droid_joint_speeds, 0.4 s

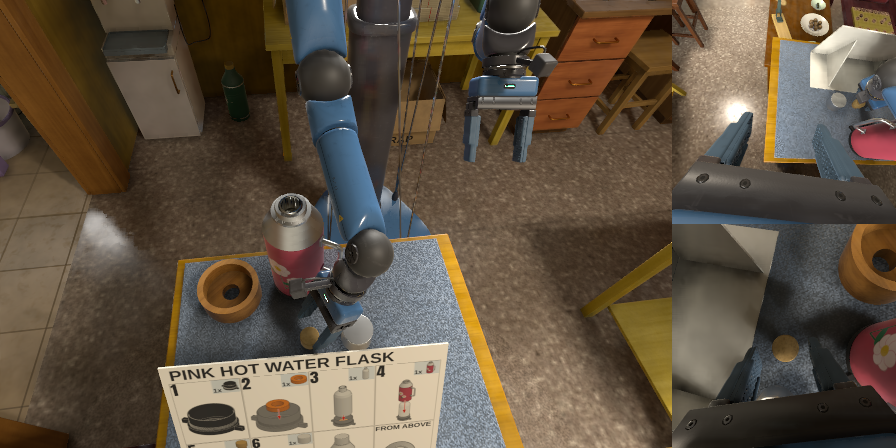R joints -8 27 50 -28 -73 -95, 610 -238 82, 17 -43 -89, -93 -36 0, 59. L joints -28 -10 140 -14 -93 -163, 434 89 337, 64 -6 -77, -9 -100 1, 75. Torso joints 810. Base. Camera 873 -241 797, -57 8 -82, 11 99 2

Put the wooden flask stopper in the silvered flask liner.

[0.04, 0.20, -0.59, -0.07, 0.36, 0.16, 0.80, 0.00, -0.01, 0.01, 0.00, 0.00, 0.00, 0.20, 0.000, 0.000, 0.000, 0.000]
